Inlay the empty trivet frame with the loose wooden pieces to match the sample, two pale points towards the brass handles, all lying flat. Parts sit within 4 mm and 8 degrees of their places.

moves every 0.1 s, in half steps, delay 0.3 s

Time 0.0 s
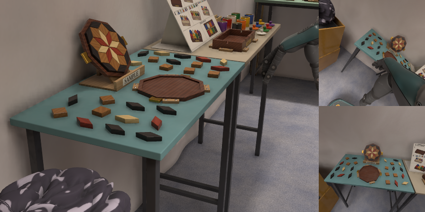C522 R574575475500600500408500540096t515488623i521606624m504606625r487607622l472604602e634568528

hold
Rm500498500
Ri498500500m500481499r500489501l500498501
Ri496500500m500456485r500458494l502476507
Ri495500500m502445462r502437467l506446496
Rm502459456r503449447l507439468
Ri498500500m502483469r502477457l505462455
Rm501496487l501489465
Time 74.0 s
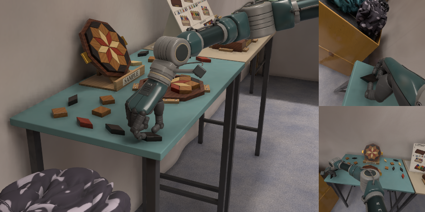C522 R493615481499600500435500424013t517526606i518565607m507544574r490540566l478539559e570557554

Rt501504498i501496497m500500498r500500497l501500498
R503498499t500505498i501494497m500500497
R501476498m500500497r500500497l501501497
R502458501500502500500m500500497r500500497e495472509
R510460515500510500500m500500497r500500497l500500498
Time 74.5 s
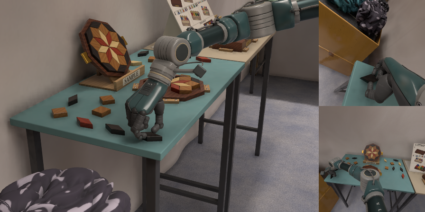C522 R493615481499600500435500424012t517527606i518564608m507544573r490540564l479539558e570557554

R519478532500520500500m500500497r500500497l500500498
R526488547500528500500
R528488558500534500500m500500497r500501497l500501498
R531488562498538499500
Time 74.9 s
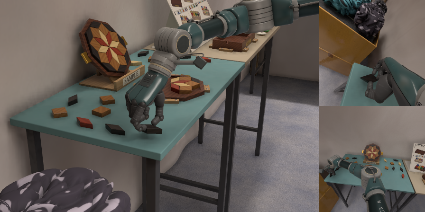C522 R495608484499600500430500429012t517527607i518564608m507544568r490540561l479540555e570552560

R533490563498540499500m500500497r500501497l500501498
R532492560499540497500
R532494560501538498500m500501498r499501498l500501498e520488549
R530496559501538498500e520490544
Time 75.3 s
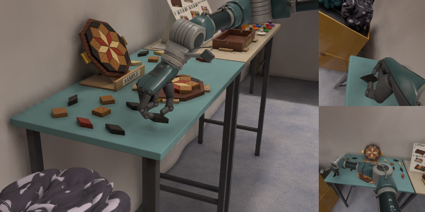C522 R501606497499600500414499450012t517527607i518564608m507544565r490541558l478541553e574549575

R531496562500538500500e523496544
R531498562498538499500e524498542
R531498562498538499500e523500536
R530498559501538498500
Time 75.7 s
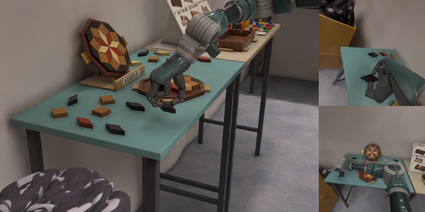C522 R506605509499600500404499472012t517527607i518564608m507545563r490542556l478542551e579547585

R530498559501538498500
R530498559501538498500
R532498560500540500500
R532500560500540500500
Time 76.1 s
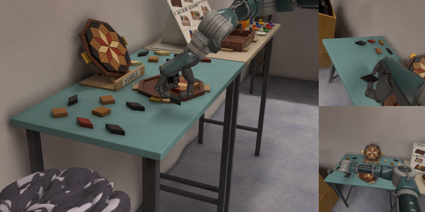C522 R513605524500600499400500503012t517527607i518564608m507545563r490542556l478542551e585547594

R532502560501538498500e525500529
R530502559501538498500e523498525
R530502559500538500500e524502523
R530504559500538500500e527506525
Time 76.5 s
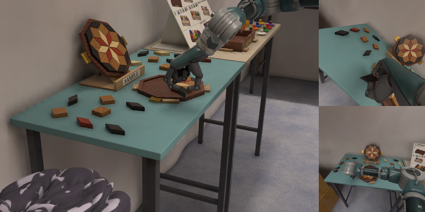C522 R518604536499600498404500528012t517527607i518564608m507545563r490542556l478542551e590548600

R530504559500538500500e526508522
R529506557500536500500e526506522
R525508552500532500500e522504518
R520506542501526498500
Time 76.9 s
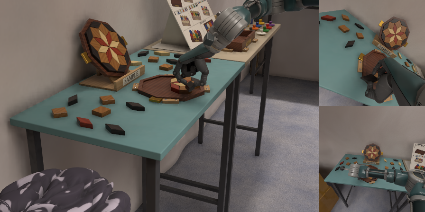C522 R525605551498600498418500557012t517527607i518564608m507545563r490542556l478542551e596549605

R516504528501520498500
R509502512
R503500502
hold
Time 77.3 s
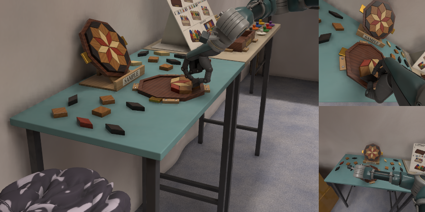C522 R529607560498600498429500571012t517527607i518564608m507545563r490542556l478542551e600550609

hold
hold
hold
R500500496
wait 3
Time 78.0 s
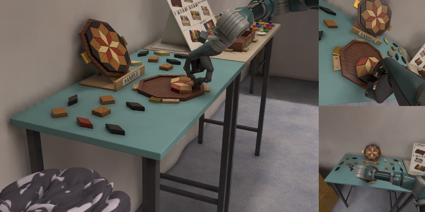C522 R530607561498600498431500572012t517527607i518564608m507545563r490542556l478542551e600550609

R499504497
R498512496502502501500
R499516497
R501516498
R500510500
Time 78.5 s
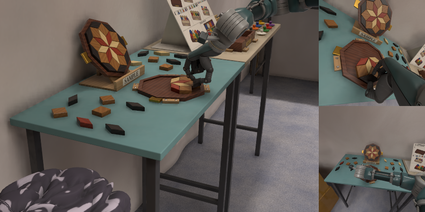C522 R529608560498600498431500573012t517527607i518564608m507545563r490542556l478542551e600551608

R499506502
R498504499506498506500
R502506497514498513500
R503506495516500516500
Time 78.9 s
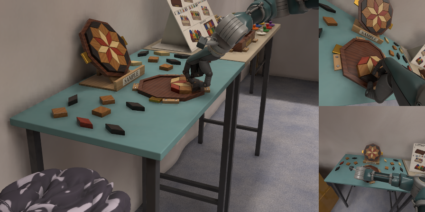C522 R529611561498600499432500573012t517527607i518564608m507545563r490542556l478542551e600552608

R503506495515502514500t499505497r500501500
R502502497509500508500
hold
R501500498502500501500
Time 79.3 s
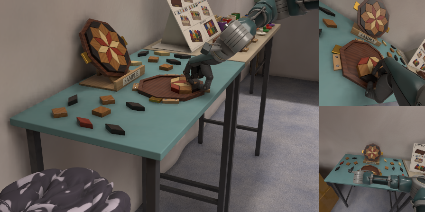C522 R529612561489599508432486572012t517528607i518564608m507545563r490542556l478542551e599554607

R501500498
hold
Rt500503498i501495498
R501498498t500501499i500498499
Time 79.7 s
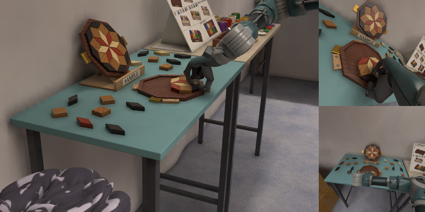C522 R529612561487599510432484572012t517528607i517565608m507545563r490543556l478542551e598554606

R501496498t500499500i500501500
R501494498t500498500
R501492498t500497500i500502500
R502482497t499494501i499506500m500499504r500498502l500499501e500486504
R500472496t499493500i499509500m500500506r500498506l500499503e496480502
R500470496m500500506r500500505l500499503
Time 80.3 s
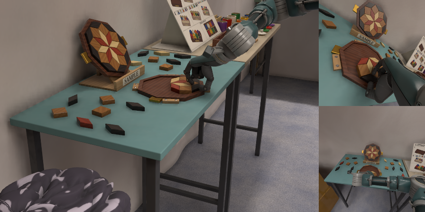C522 R529611561487599510432484572014t517526607i517565608m507545563r490543556l478542551e599554607

R502474497t500498499m500500506r500500503l501498506
R501484498i500501499m500499505r500500502l501499503
Rr500500502l500500503
Rr500500502l500500502
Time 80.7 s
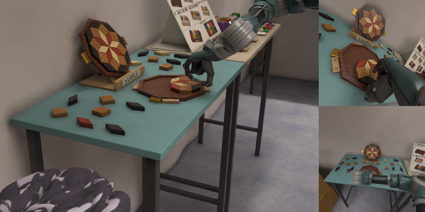C522 R529606561487599510432484572025t516519607i516574608m507544569r490541561l478541554e598551607

Rr500500502
Rr500500502
Rm499500501r500500502l501500501 B506503500
B515509500
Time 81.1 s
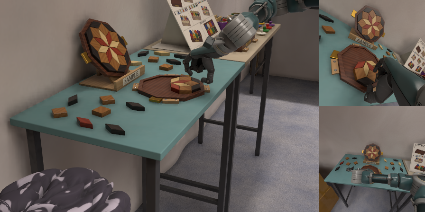C522 R529605561487599510432484572024t516520606i517574607m507543574r490541564l478539558e598550607

Rr500499501 B527516500
B536522500
B544526500
B548529499
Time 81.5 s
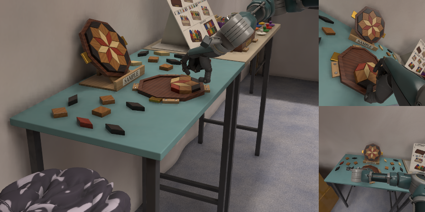C522 R523605560487599510433484572024t516520606i517574607m506543574r490541566l479539559e592550606

B550530499
B549529499
B545527500
B539523500
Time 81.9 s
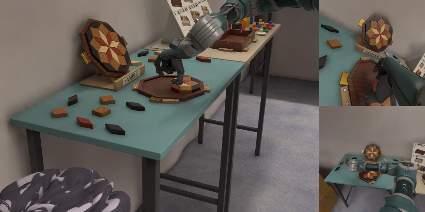C522 R500605557487599510433484572024t516520606i517574607m506543574r490540566l479539559e569550603

B531518500
B521512500
B510506500
hold
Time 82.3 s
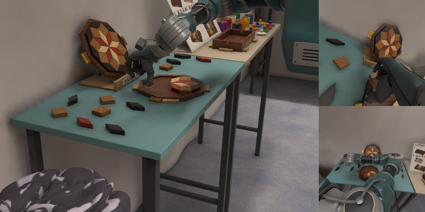C522 R480605555487599510433484572024t516520606i517574607m506543574r490540566l479539559e550550601

hold
hold
hold
hold
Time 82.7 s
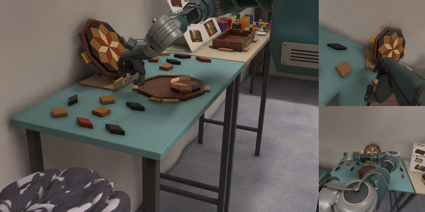C522 R478605555487599510433484572024t516520606i517574607m506543574r490540566l479539559e547550601

hold
hold
hold
R513496521500502500500
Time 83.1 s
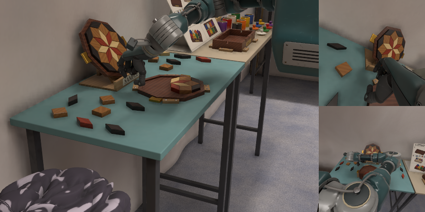C522 R478605555487599510433484572024t516520606i517574607m506543574r490540566l479539559e547550601

R526494547498504499500
R536494574497506498500
R539496588498508496500e573484550
R540496595498508496500e579482546
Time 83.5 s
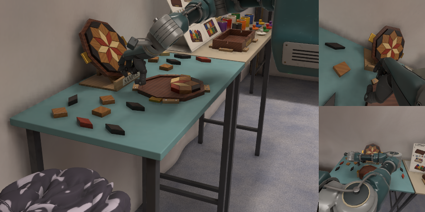C522 R480605559488599510434484573024t516520606i517574607m506543574r490540566l479539559e551550604

R537496596498508496500e581484540
R531500597498510496500e577482535
R525504600498510496500
R517502602498512496500
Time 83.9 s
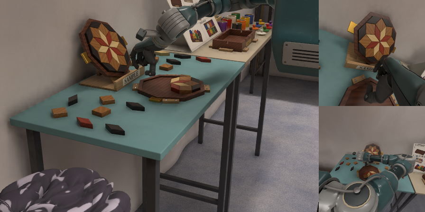C522 R487604579491599508437488577024t516520606i517574607m506543574r490540566l479539559e567547614

R509504603497512498500
R499506601497512498500
R490508601495512497500e520492505
R473508598496514495500e496490500
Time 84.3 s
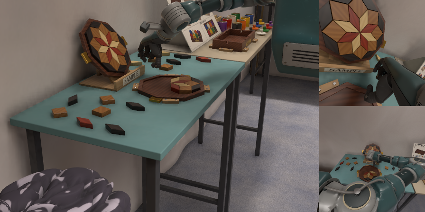C522 R491605601494600506444491582024t516520606i517574607m506543574r490540566l479539559e580545619

R460512592498514496500
R449516579497512498500
R446516565497512498500
R452514546497510498500
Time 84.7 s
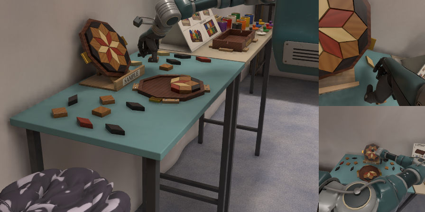C522 R486608622498600503451496587024t516520606i516574607m506543574r490540566l479539559e580544619

R462510526498506499500
R478504510
R493500500502502501500
hold
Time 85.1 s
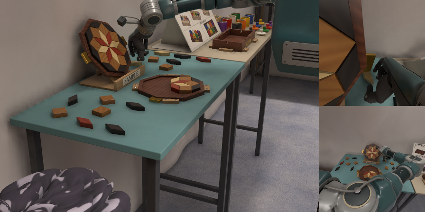C522 R476611633500600500457500590024t516520606i516574607m506543574r490540566l479539559e570546615

hold
R502508497t500502500i500497500
R502516497500502500500t501504500i501495500
R502516497
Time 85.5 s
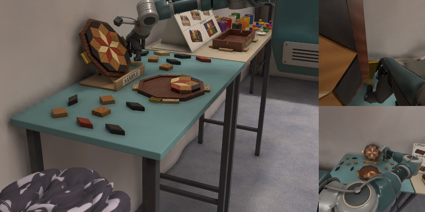C522 R475611634499600500458499591024t516520606i516574607m506543574r490540566l479539559e569546615

R499510497i500495500
R501504498t500503500i500495500
Ri500495500
Rt500503500i500495500
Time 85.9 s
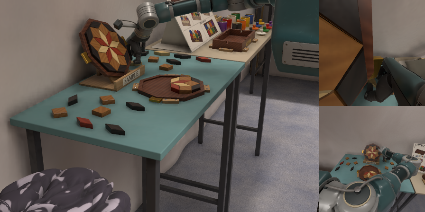C522 R475615634499600500459500591018t517523606i517569607m506543574r490540566l479539559e568548614

Rt501503500i501495500
Rt501503500i501495500
Rt500499500i500499500
Rt499502498i500497498m500500499r500500499
